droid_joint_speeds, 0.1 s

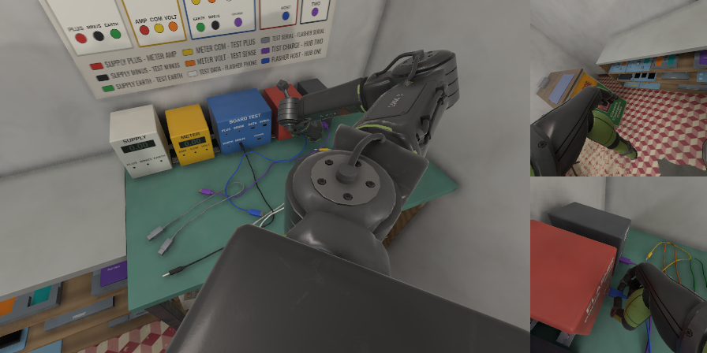R joints 88 108 -121 97 -138 70 -23, 194 -722 27, 32 -28 -91, -72 -69 -4, 4, tips 17 33 106, 18 59 108, 6 46 63, -10 43 56, -22 42 51. L joints 110 96 -85 141 82 -81 46, 330 326 259, 0 0 -100, -100 0 0, 96, tips 15 12 123, 21 -106 124, 4 -106 125, -13 -107 122, -28 -104 102. Torso joints 460. Base. Head -67 50. Camera 49 -71 575, 26 -60 -76, -92 -39 0

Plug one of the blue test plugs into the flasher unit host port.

[0.00, -0.06, 0.02, -0.08, 0.05, -0.01, -0.03, 1.00, 0.000, 0.000, 0.000, 0.000, 0.000, 0.000, 0.000, 0.000, 0.000, 0.000, 0.000, 0.000, 0.000, 0.000, 0.000, 0.00, -0.01, 0.00, 0.00, 0.00, 0.00, 0.00, 0.00, 0.000, 0.000, 0.000, 0.000, 0.000, 0.000, 0.000, 0.000, 0.000, 0.000, 0.000, 0.000, 0.000, 0.000, 0.000, 0.000, 0.000, 0.000, 0.00, 0.00, 0.00]
